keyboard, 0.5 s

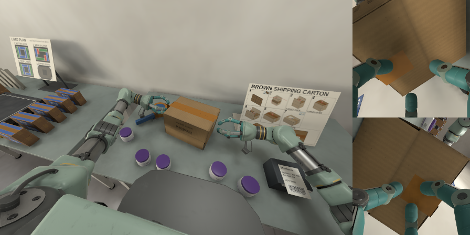R 221 459 376, -90 24 36, -22 -97 9, 28, tips 0 -22 147, 19 11 147, -19 11 146. L -64 460 533, 95 24 -17, -24 97 4, 55, tips 0 36 146, 31 -18 146, -31 -18 146. Base. Head 14 45. Camera 591, 0 71 70, 100 0 0

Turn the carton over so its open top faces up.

R> a13 w10 L> d15 s7 e1
